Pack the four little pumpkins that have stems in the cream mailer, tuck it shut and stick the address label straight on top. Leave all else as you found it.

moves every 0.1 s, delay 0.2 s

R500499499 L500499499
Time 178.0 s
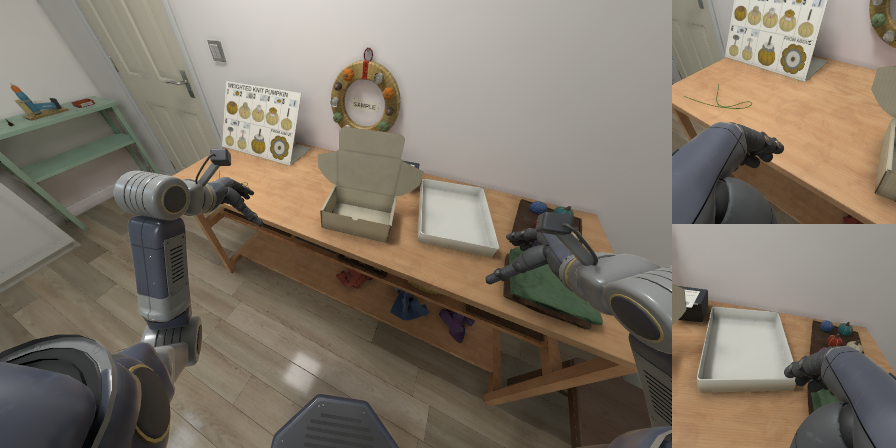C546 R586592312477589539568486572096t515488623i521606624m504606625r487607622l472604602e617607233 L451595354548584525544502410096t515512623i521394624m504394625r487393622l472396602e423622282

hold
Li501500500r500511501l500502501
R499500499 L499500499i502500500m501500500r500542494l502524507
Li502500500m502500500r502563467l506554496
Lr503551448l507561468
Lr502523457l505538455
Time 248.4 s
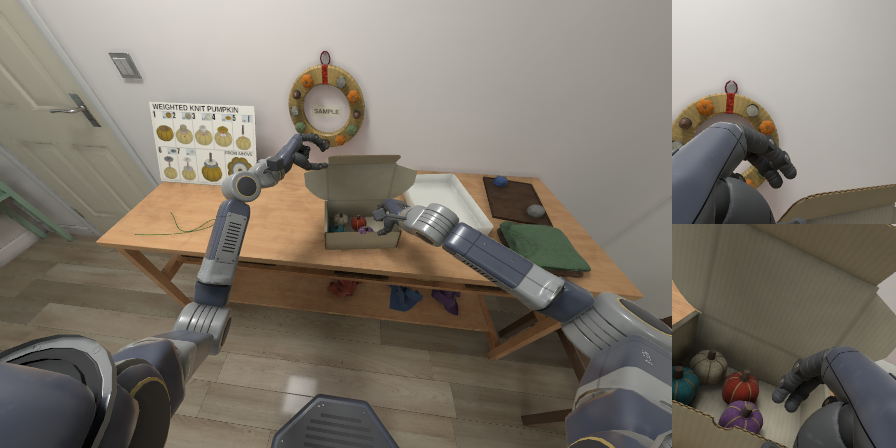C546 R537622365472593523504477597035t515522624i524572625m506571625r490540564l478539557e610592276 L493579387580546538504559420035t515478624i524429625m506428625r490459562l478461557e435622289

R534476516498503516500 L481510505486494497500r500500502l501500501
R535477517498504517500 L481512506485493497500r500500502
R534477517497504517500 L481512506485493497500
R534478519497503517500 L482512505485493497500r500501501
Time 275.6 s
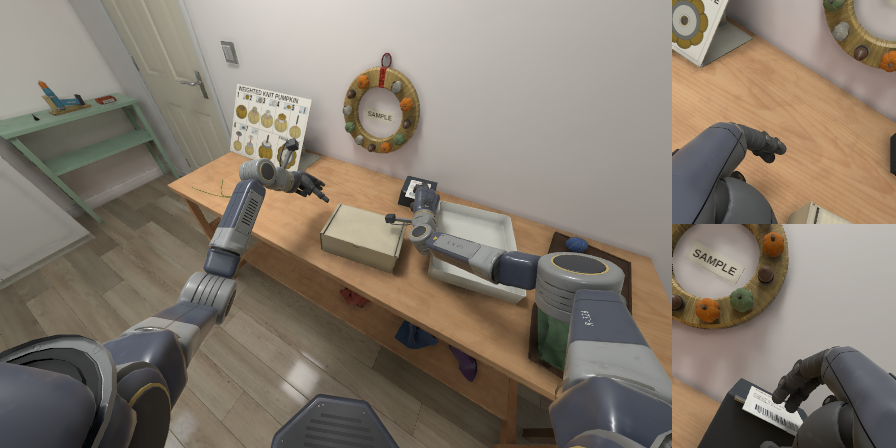C546 R575631405512563577528424558033t515523624i523571625m506571625r490540566l479539560e598584291 L493616394579562499519475405096t514509624i523397625m506397625r490459566l478461559e437612300

Rt500509498i500494499m500494499r500500498l500500498
Rt499496501i500501501m500501501r500500501l500500501
Rt500501500i500497500m500497500
Rt500501501i500497500m500496500
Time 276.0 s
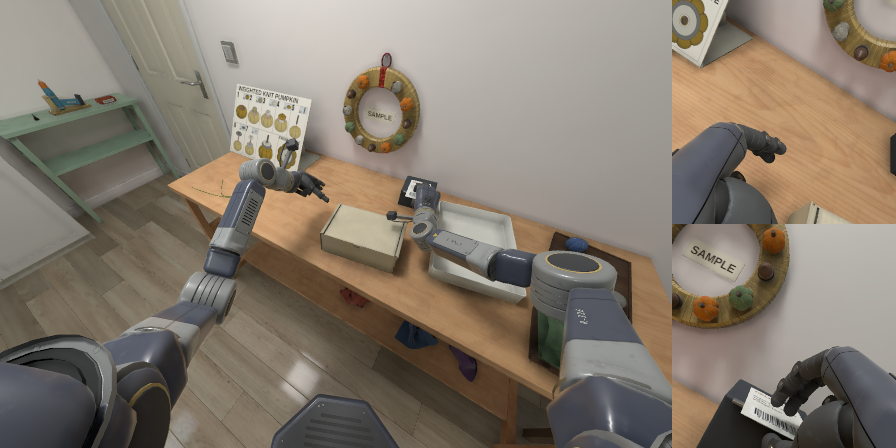C546 R576631407512563577528424558020t515531623i523566625m506566625r490540565l478539558e597584291 L493616394579562499519475405096t514509624i523397625m506397625r490459566l478461559e437612300

Ri500495500m500495500
Rt500503500i500496500m500495500
Rt500504500i500496500m500495500
Rt500504500i500495500m500495500
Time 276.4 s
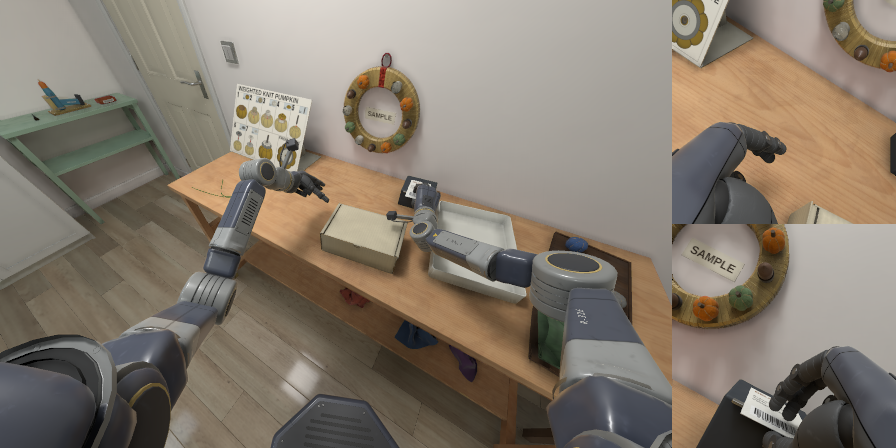C546 R576631407512563577528424558016t515531624i523562625m506562625r490540566l478539560e597584291 L493616394579562499519475405096t514509624i523397625m506397625r490459566l478461559e437612300

Rt500504500i500495500m500495500
Rt500504500i500495500m500495500
Rt500505500i500495500m500500499
Ri500495500m500500499
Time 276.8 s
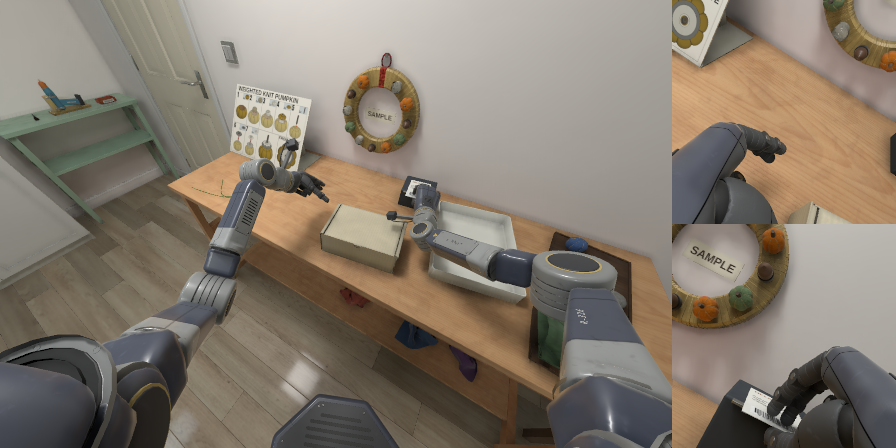C546 R576631407512563577528423558007t515535624i524557625m506557626r490540566l478539560e597584291 L493616394579562499519475405096t514509624i523397625m506397625r490459566l478461559e437612300

Rt500504498i500499499m500496498
Rt501508497i499497498m500493498r500500498l501500498
Rt501509497r500500497
Rt500506498i499498499m500495499l501500497
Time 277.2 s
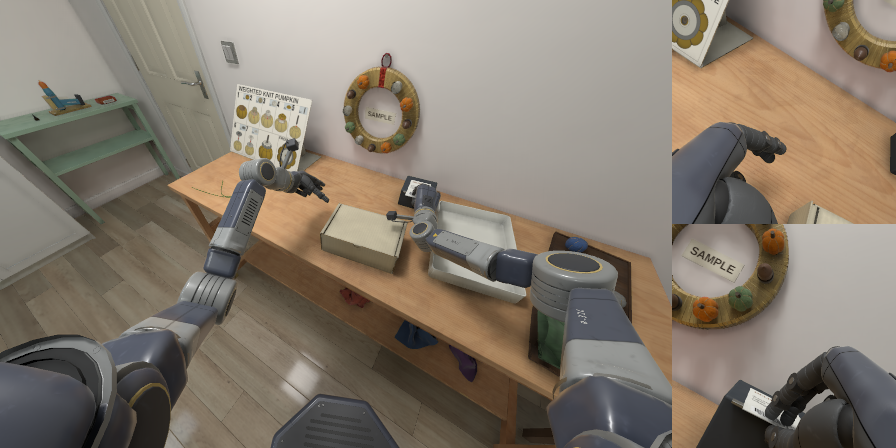C546 R576631407512563577528423558003t516537624i524554625m506556625r490540566l478539560e597584291 L493616394579562499519475405096t514509624i523397625m506397625r490459566l478461559e437612301

Rt500506498m499495498r500501498
Rt500506498i499497499m499494498r500501498l500501498
Rt500508497m499494497r500501498
R500501499i499496499m500493497r500501498l500501498 Lt501494500i500504500m500504500
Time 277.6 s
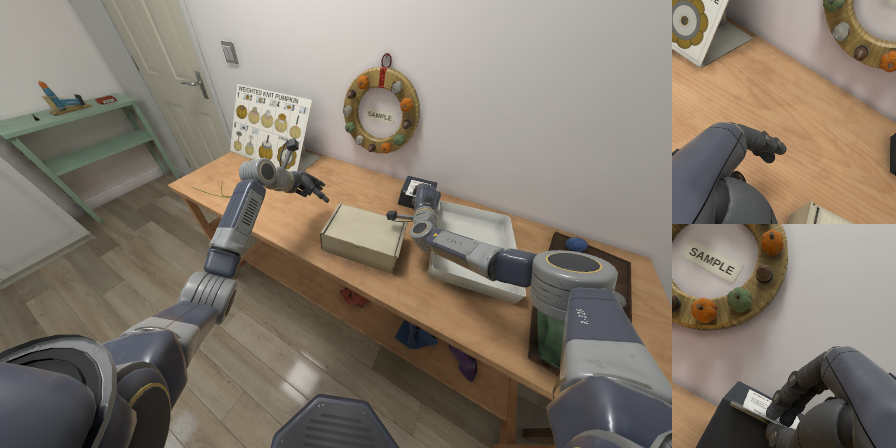C546 R577631407513562577528423558000t516539624i523553625m506556625r490541563l479539556e597584292 L493616395579562499519475405096t514509624i523397625m506397625r490459566l478461559e437612301

R500499499t501509497i499495498r500501498 L503499499502502501500i500505500m500505500
R500496499500500500500t501510497m499492497 L506499498503504501500t500494500i500505500m500505500
R499489498502500499500t501511496i499494497m499492496r500500498l500500499 L507499497503504501500t500494500i500505500m500505500
R499483497503500499500t501512495i499493497m499492496l500500499e503492500 L506499497504504501500t500493500i500505500m500505500
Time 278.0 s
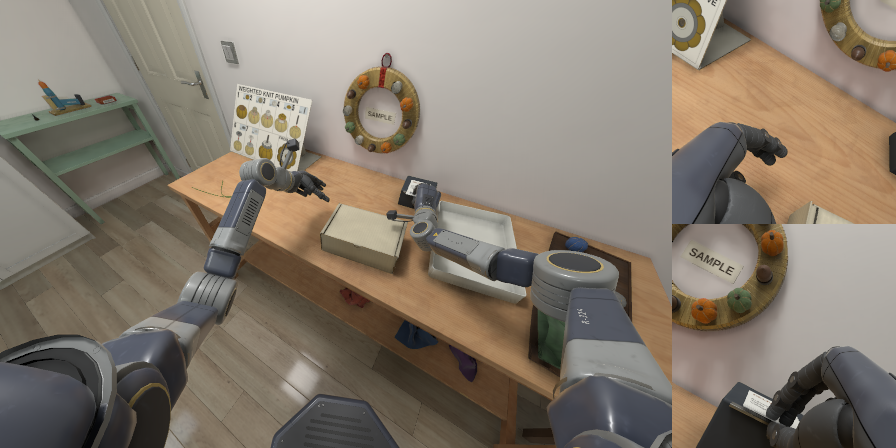C546 R577630407512562577528423558000t516540623i523553625m507555625r490542560l479541554e597584291 L494616394578562499517477404088t515504624i523401625m506401625r490459566l478461559e437612301

R498476495504500498500t501513495m499492496l500500498e504489501 L506498497505505501500t500494500i500505500m500505500
R498471494505500498500t501514495i499493498r499501498e506488499 L507498497505506501500t500494500i500505500m500505500
R497468492504500498500t502515494i498492497l500501499e508487498 L508499497505506502500t500494500i500505500m500505500
R495465491504500498500t502516494m500493497l500501499e509485497 L509499497505506502500t500494500i500505500m500505500
